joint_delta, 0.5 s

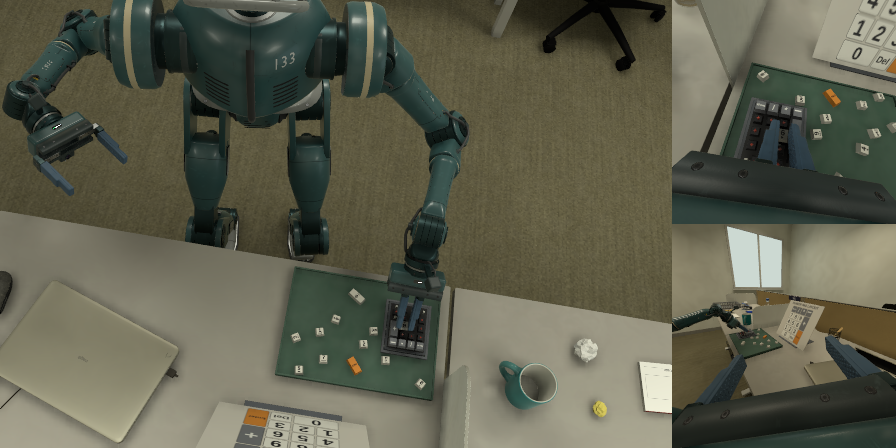R joints -45 27 57 141 -54 60 -72, 284 -285 1016, 68 73 -7, 72 -65 25, 110. L joints 3 42 -4 113 -142 62 8, 506 327 806, 69 -14 -71, -19 -98 1, 14. Torso joints 335. Base. Camera 889 55 2117, -42 9 -90, 2 100 9

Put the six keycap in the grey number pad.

L499499500499499499500515 B500500500
